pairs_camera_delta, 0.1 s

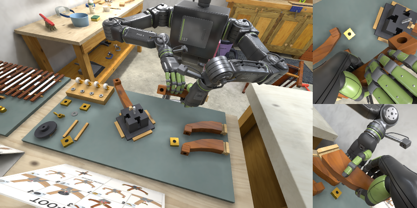R 81 -60 616, 2 96 27, 34 25 -91, 33, tips 17 23 124, 23 73 125, 4 70 125, -12 68 122, -29 70 109. L 123 -47 638, -13 -23 96, 20 -96 -20, 28, tips 15 -24 124, 21 -67 125, 4 -68 124, -12 -68 122, -27 -68 109. Base. Camera 1385, 7 -69 -72

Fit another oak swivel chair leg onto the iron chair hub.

R: position x=+0 y=+0 z=+0 rotation rx=+0.0 ry=+0.1 rz=+0.0 grip=-15 thumb thumb_x=+4 thumb_y=+46 thumb_z=-21 index index_x=-3 index_y=-24 index_z=-7 middle middle_x=+0 middle_y=-14 middle_z=-5 ring ring_x=+0 ring_y=-6 ring_z=-2 little little_x=+0 little_y=-2 little_z=+0 | L: position x=+0 y=+0 z=+0 rotation rx=+0.0 ry=+0.0 rz=-0.1 grip=-16 thumb thumb_x=+8 thumb_y=-54 thumb_z=-33 index index_x=-1 index_y=+29 index_z=-12 middle middle_x=+1 middle_y=+15 middle_z=-6 ring ring_x=+0 ring_y=+8 ring_z=-3 little little_x=+0 little_y=+2 little_z=+0 | base forward=+0 left=+0 turn_left=+0.0
